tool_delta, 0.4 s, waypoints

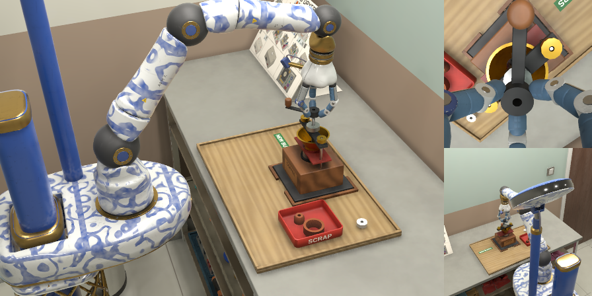R 188 878 1419, -8 100 4, 84 4 54, 25, tips 0 -21 146, 18 10 146, -17 9 146. Base. Camera 1115, -3 57 82, 100 6 0

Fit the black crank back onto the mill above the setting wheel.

R500502507500500500485t500510496i488491493m512493494 B501500500
